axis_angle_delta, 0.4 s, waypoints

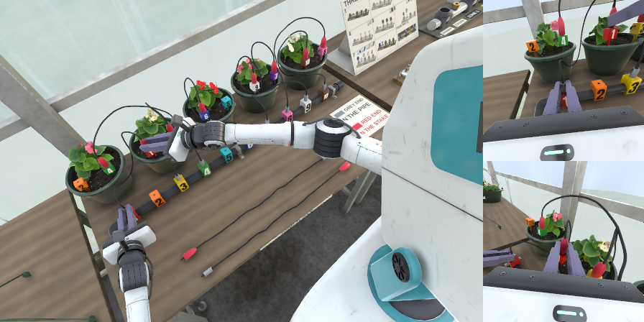R 760 134 187, 74 59 -33, 62 -78 -1, 17. L 678 305 76, 93 -16 -34, -17 -99 0, 13. Base. Camera 134 165 813, 49 -28 -83, -63 -77 -12

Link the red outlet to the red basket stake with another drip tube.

right position: 0.1 -0.1 -0.1; rotation: -0.91 0.41 -0.02 0.7; gripper: 3.2
left position: 0.0 0.0 0.1; rotation: -0.32 0.95 0.01 0.5; gripper: 3.0
base: 0.0 0.0 0.0
